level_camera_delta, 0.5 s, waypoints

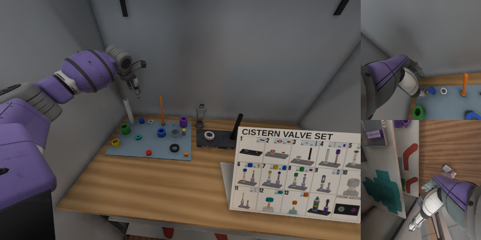R 121 661 -101, -75 12 65, 22 97 6, 96, tips 15 -12 123, 21 106 124, 4 106 125, -13 107 122. L -229 281 603, 10 99 3, 34 0 -94, 36, tips 15 -21 125, 24 -72 125, 6 -73 125, -10 -40 66. Base. Head 35 37. Camera 1338, 0 61 79, 100 0 0

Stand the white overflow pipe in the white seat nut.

R500500500t500500500i500500500m500500500r500500500 L406535531495474511501t500500500i500500500m500500500r500500499 B500500500
